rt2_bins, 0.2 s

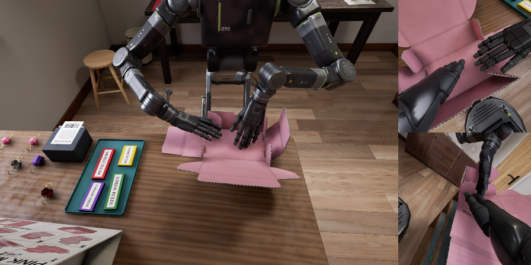R 405 -147 771, 3 25 -97, 14 96 25, 27, tips 55 104 74, 26 144 96, 4 149 107, -18 145 98, -40 123 85. L 371 19 822, -44 -30 -85, -90 14 41, 30, tips 55 -104 75, 27 -144 97, 2 -154 101, -18 -145 98, -40 -122 86. Base. Camera 1007 -71 1454, -67 -8 -74, -7 100 -4

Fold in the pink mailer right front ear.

0 131 149 118 138 127 129 181 128 128 128 128 128 128 128 130 124 128 128 128 128 128 128 128 128 128 128 128 128 216 128 128 128 128 128 128 128 128 128 128 127 127 128 128 128 128 128 128
